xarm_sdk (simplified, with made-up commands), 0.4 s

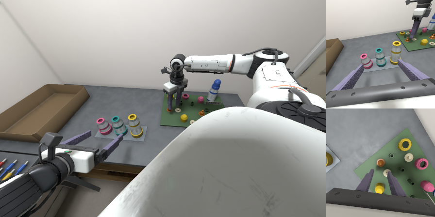R 401 -451 70, 1 1 -100, -15 -99 -1, 51. L 458 -65 133, 48 -66 -57, -81 -59 0, 128. Base. Head -47 45. Camera 125 -59 527, 48 -51 -71, -73 -68 0
right.set_servo_cartesian([401.1, -450.8, 69.7, -179.6, -0.2, -8.9])
right.set_gripper_position(340)
left.set_servo_cartesian([457.7, -64.6, 132.7, 179.8, -55.1, -53.7])
left.set_gripper_position(850)
base.move(0.0, 0.0, 0.0)
head.move(-47.1, 45.5)

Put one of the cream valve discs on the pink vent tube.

right.set_servo_cartesian([385.5, -480.8, 55.0, -179.8, -0.2, -8.9])
base.move(-0.2, 0.0, 0.0)
head.move(-47.0, 45.4)
